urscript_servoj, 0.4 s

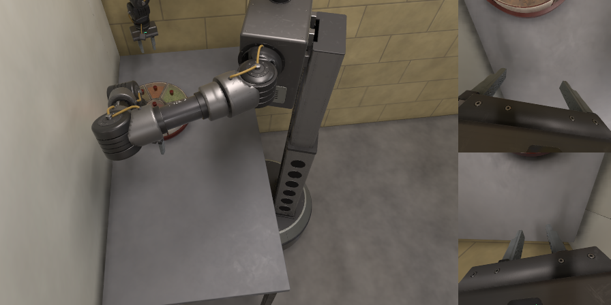R joints 88 19 -125 61 -57 15 14, 630 -270 126, 0 0 -100, 84 55 0, 44. L joints 88 39 -113 113 -68 -11 -111, 450 271 155, 1 0 -100, -100 5 -1, 110. Torso joints 917. Base. Camera 8 934 1257, 11 -53 -84, -98 -19 0
servoj([1.5393, 0.3255, -2.1819, 1.0635, -0.9989, 0.2542, 0.2468]) # right
rq_move(153) # right
servoj([1.5411, 0.6792, -1.9746, 1.9731, -1.1838, -0.1942, -1.9315]) # left
rq_move(0) # left
set_torso([0.917])
set_base([0.000, 0.000, 0.0000])

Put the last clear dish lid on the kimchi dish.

halt
